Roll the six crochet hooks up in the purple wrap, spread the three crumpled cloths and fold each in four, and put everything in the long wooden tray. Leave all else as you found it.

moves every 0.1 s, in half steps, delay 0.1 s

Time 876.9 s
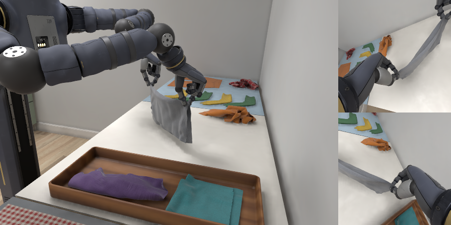C520 R516557429500600508588496548000t516540622i516556624m507545563r490543556l478542551e427526374 L484557488497599489401495487000t517459623i516445624m507455563r490457556l478458551e471497569

hold
hold
hold
hold
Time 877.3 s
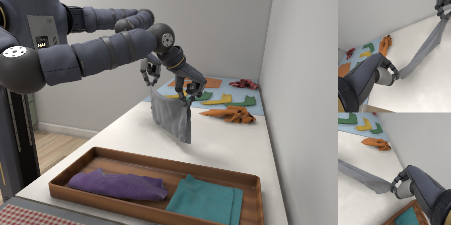C520 R516557429500600508588496548000t516540622i516556624m507545563r490543556l478542551e427526374 L484557488497599489401495487000t517459623i516445624m507455563r490457556l478458551e471497569

hold
hold
hold
hold
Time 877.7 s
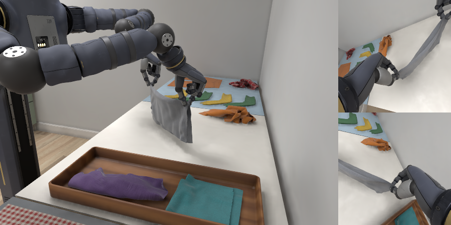C520 R516557429500600508588496548000t516540622i516556624m507545563r490543556l478542551e427526374 L484557488497599489401495487000t517459623i516445624m507455563r490457556l478458551e471497569

Re501512506
Re502532519
R499500503e502548530
Re501554537
